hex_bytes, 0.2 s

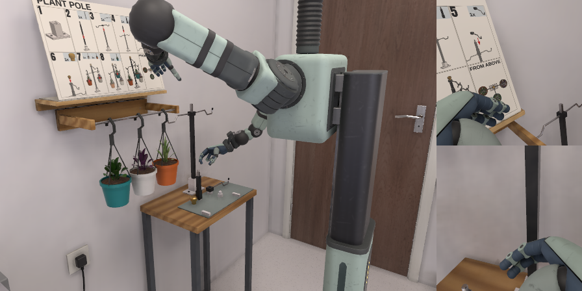R -60 445 1371, -47 60 -65, -81 0 59, 39, tips 13 14 105, 20 65 105, 5 65 105, -8 34 55. L -161 45 1098, 39 72 58, 63 24 -73, 81, tips 13 10 103, 18 -89 104, 3 -89 105, -11 -90 102. Base. Camera 1333, 0 26 97, 100 1 0

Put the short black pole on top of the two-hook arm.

6E77FD94A7FB835803851800800800800800800800800800800800800800800800800800800000800800800800800800800800800800800800800800800
